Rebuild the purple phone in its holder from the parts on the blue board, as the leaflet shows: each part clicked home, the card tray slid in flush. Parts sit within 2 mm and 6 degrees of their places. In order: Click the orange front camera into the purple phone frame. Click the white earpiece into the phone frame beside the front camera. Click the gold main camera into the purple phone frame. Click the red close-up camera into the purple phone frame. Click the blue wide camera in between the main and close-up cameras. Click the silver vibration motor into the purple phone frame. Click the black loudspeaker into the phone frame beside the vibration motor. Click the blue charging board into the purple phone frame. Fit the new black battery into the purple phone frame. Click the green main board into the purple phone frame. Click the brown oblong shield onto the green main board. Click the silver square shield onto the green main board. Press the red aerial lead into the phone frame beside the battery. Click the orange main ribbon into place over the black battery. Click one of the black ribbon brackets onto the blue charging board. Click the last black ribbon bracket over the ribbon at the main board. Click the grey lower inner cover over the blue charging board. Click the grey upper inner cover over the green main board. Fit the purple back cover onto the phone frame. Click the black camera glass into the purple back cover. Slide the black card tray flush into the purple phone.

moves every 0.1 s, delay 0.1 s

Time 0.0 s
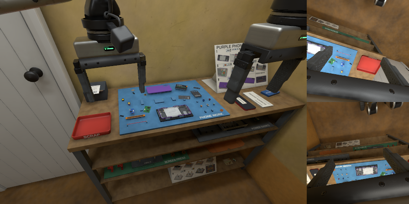C538 R554539307500600500405500468110e616497272 L481546317500600500405500468110e422504276 E481538

hold
B500500494
B500500479
R501500500 L501500500 B500500462
B500500451
B500500452
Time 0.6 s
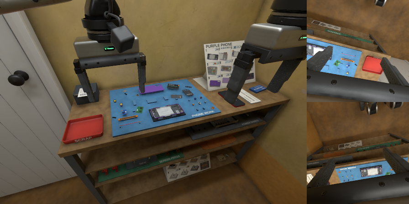C538 R555539307500600500405500468110e616497272 L481546317500600500405500468110e422504277 E481538

B500500462
B500500480
B505500495
L499500500 B517500502
B532500502
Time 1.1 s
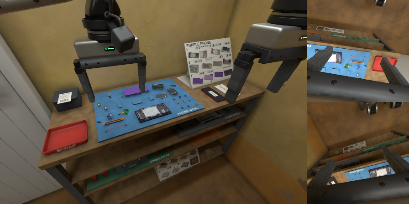C538 R554539308500600500405500468110e616498273 L481545317500600500405500468110e422504277 E481538

B545500501
B553500500
R499500501 B556500500
B555500500
B550500501
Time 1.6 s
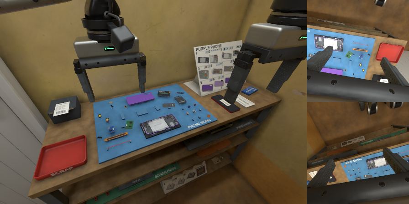C538 R554539308500600500405500468110e616497272 L481546317500600500405500468110e422504276 E481538

B541500501
B529500500
B514500500
B502500504
B498500514
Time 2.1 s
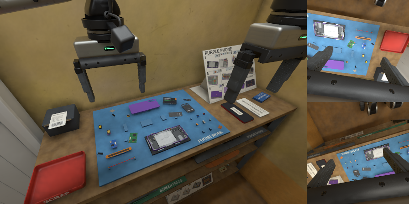C538 R554539307500600500405500468110e616497272 L481546317500600500405500468110e422504276 E481538

B498500528
L498501501 B500500541
B501500552
R499500500 B501500560
L499500500 B500500567
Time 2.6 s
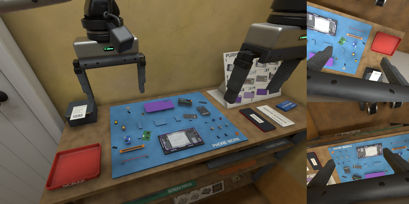C538 R554539308500600500405500468110e617497269 L480546317500600500405500468110e424504279 E481538

R499500500 B500500571
B500500574
B500500573
B500500570
B500500564
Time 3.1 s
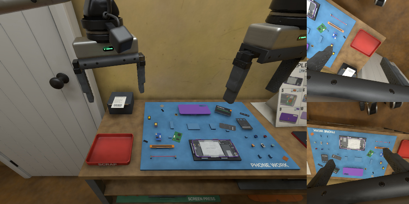C538 R554539308500600500405500468110e616497272 L480546317500600500405500468110e422504276 E481538

B500500557
B500500548
B500500536
R501500500 L501500500 B500500523
B500500511
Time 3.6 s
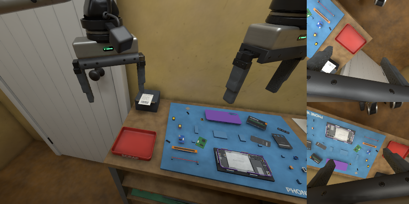C538 R554539308500600500405500468110e616497272 L480546317500600500405500468110e422504276 E481538

L502500500
R501500500
hold
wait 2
E495501
E476503
